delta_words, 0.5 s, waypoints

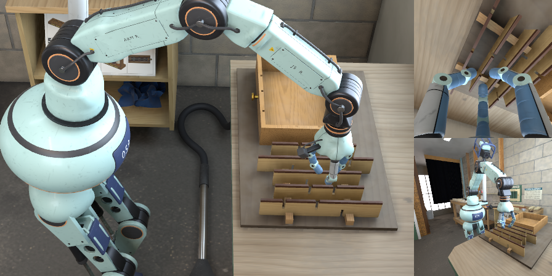R 315 1254 1093, 0 100 -1, 2 1 100, 27, tips 0 -22 147, 18 11 146, -18 11 146. Base. Camera 2189, 1 72 69, 100 -2 0

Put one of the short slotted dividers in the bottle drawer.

R left 10 down 37 away 11 tipleft 1i500500501m500500501
